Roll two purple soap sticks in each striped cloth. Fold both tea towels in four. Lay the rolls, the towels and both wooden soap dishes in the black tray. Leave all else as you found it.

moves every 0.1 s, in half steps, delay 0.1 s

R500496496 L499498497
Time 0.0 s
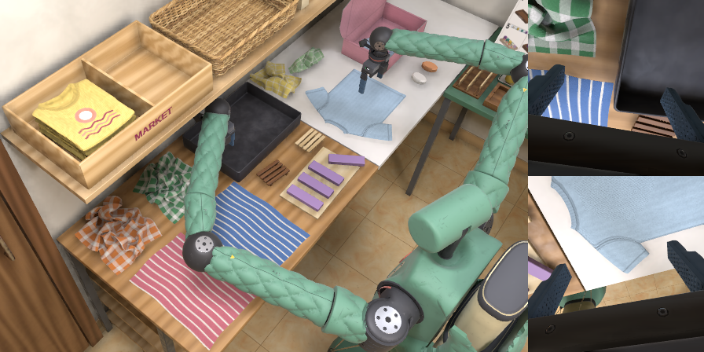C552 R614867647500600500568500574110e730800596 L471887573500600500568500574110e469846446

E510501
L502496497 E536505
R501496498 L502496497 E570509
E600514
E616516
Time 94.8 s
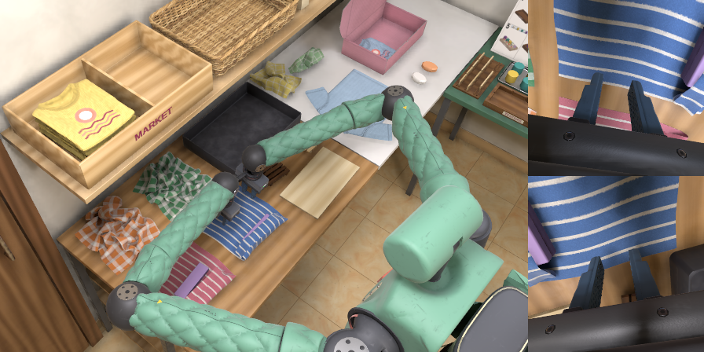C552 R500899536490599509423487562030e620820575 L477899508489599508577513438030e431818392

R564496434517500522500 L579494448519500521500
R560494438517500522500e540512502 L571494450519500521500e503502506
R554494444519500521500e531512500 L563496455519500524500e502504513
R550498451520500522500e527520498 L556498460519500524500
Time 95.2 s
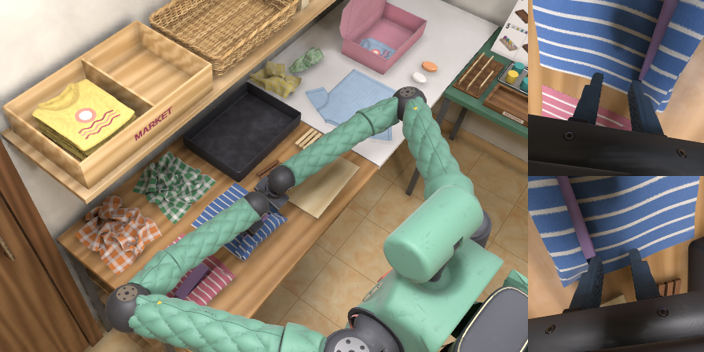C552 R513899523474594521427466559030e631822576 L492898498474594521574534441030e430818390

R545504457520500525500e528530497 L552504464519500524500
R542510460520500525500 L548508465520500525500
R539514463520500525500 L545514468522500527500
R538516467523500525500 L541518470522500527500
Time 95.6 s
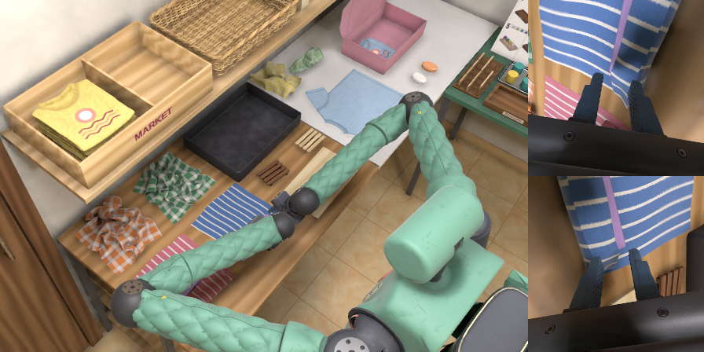C552 R522900515458584534435446553030e638827576 L503900491458584534566554448030e432821394

R535520470523500525500 L536522471519500527500
R531524474522500527500 L532524473520500525500
R522520480516500521500 L522518480517500520500
R511508489 L511508489509500511500
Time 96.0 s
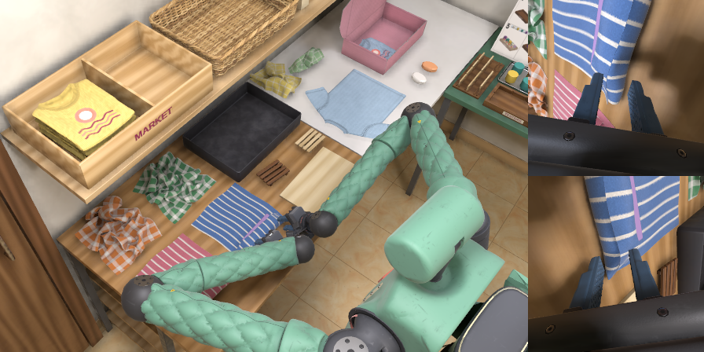C552 R529905510444569546446428544030e643837574 L510905486444569545554572457030e436829402

R501498496503500503500
hold
hold
R506506517501500501505e517490503 L480504489501500501505e490490482
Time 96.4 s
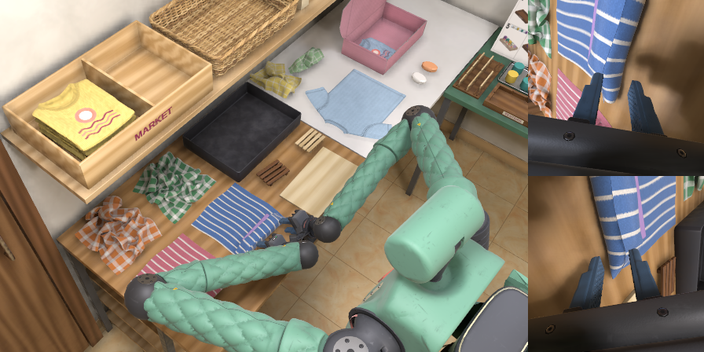C552 R530906509442567547448426542030e644840573 L511905485442567547552574458030e437831404

R509514537503500503509e534486502 L460510484503500503509
R509516542504500504500 L453512482503500503500
R503512537 L459510488
R493506527503498503500 L469506498501500501500
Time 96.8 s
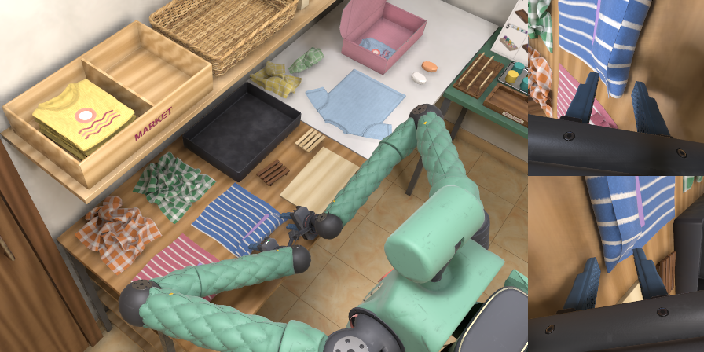C552 R531908516441565548450424541039e649838573 L503908483441565548551576459039e435829399

R486500520 L476500507
R483498514 L480498512
R485498513 L482498513
R483498512 L485498513
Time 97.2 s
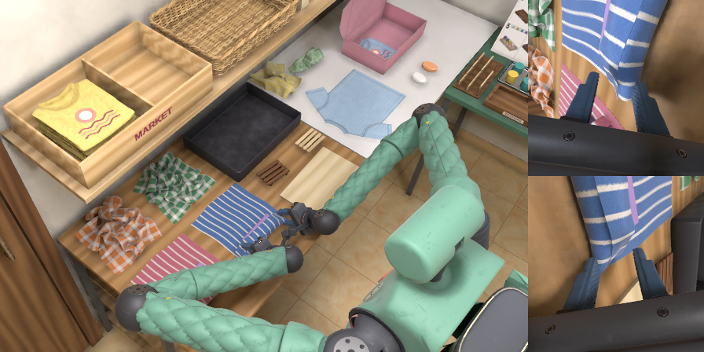C552 R528909521440564548450423540039e651837573 L498908485440565548550576460039e433828395

R483498512 L485498513e499490501
R485498510 L485498513
R486498511 L483498512
L489496506
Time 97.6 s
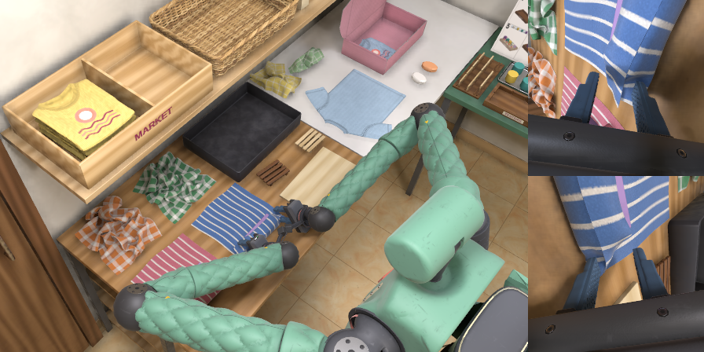C552 R525910523440564548450423540039e650837573 L495909488440565548550576459039e433826395

R497496500e490494502
hold
hold
R500498497
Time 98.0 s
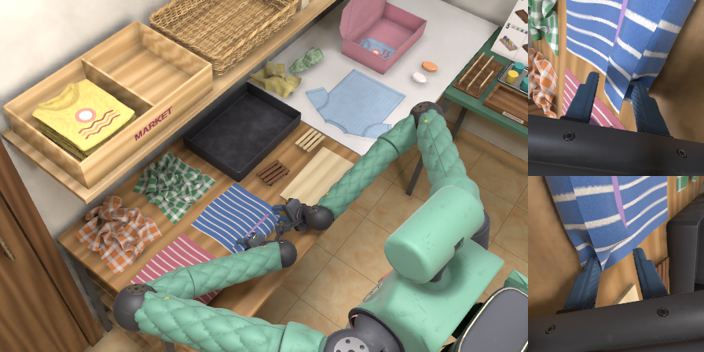C552 R524909524440564548450423540039e649836574 L494908489440565548550576460039e432826394

L501498499
hold
L501500499
hold
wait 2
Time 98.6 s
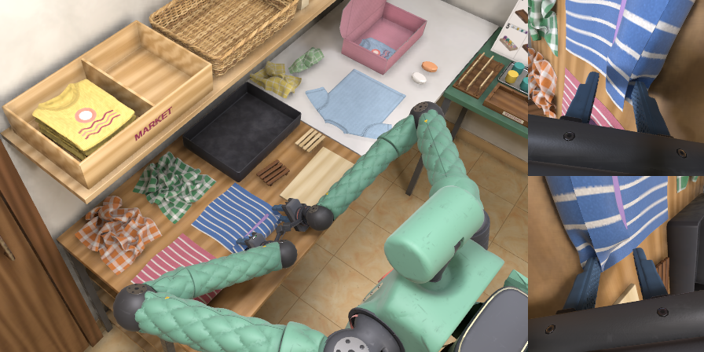C552 R524910524440564548450423540039e649836574 L494909489441565548550576460039e433826394

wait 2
R499490499 L500490500
R497484497 L499484501
R496480499500502500500 L497482503501502501500
R496480499 L496484501
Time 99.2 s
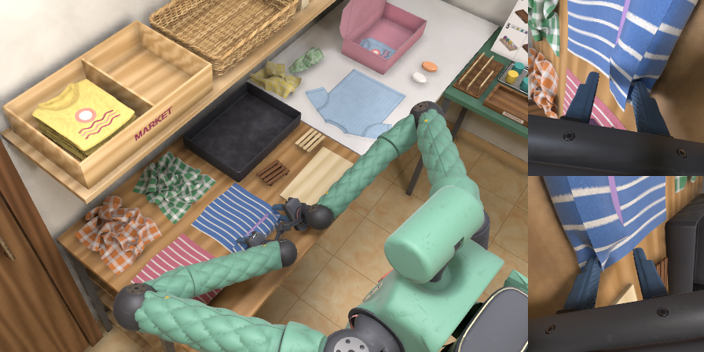C552 R524908524440564548450423540039e649835574 L494907489441565548550576460039e432825394

R496480499 L496484501
R496482499 L499484501
R496486499 L500488500
hold
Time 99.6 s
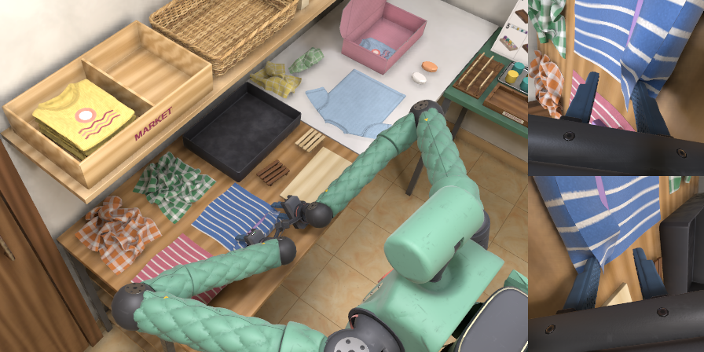C552 R523905524441564548450423540039e649834574 L493904490441564549550577459039e432824394

hold
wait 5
R503500497500500500493 L501500496500500500493
R504502496500500500485 L503502494500500500485
R506504494 L503504494
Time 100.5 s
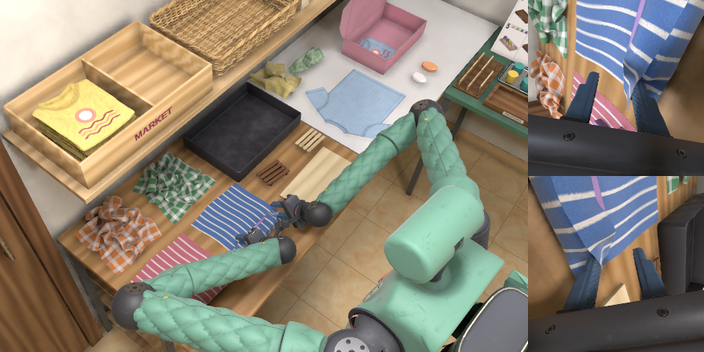C552 R523904525441564549450423540039e649834574 L493904490441564549550577459032e432823394

R503502494500500500478 L503504494500500500492
R503502494 L503504494
R503504494500500500493 L506504494500498500493e502502507
R506504494 L506504494
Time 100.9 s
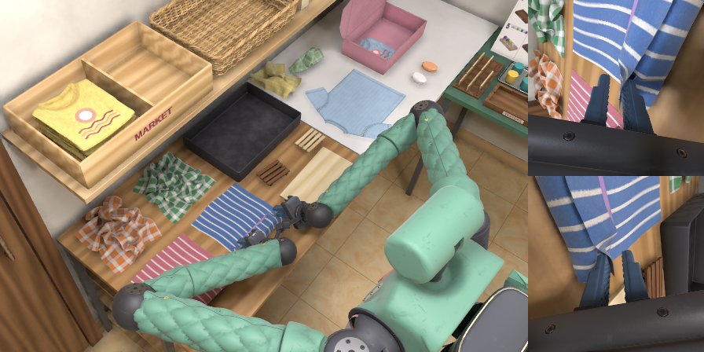C552 R524906524441564548450423541016e649835574 L494905490441564548550577459016e432824394

R506504494500500500495 L504504496500500500492
R506504494500500500493 L504504496
R504504496 L503502494
L503500494
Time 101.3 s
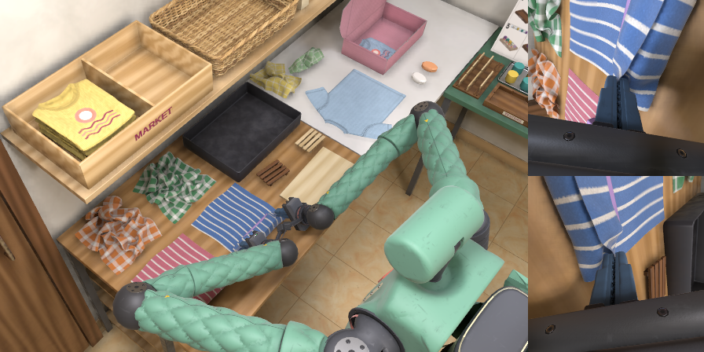C552 R525907523441564548450423541002e649836574 L495907489440564548550577459002e433825395

R500498497
hold
hold
hold
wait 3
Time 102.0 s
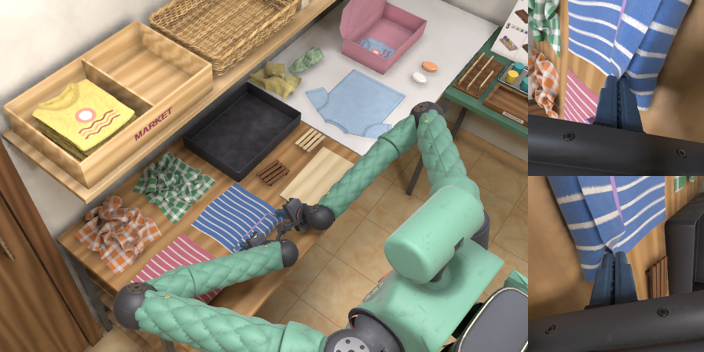C552 R525907523441564548450423541002e650836574 L495907489440564548550577459002e433825395

hold
R499490499493500490500e489478506 L499492499493500490500
R494484500484498482500 L497488500486500480500
R490480499481498476500 L496484501481500476500
R493484499480500475500 L497486500481500476500
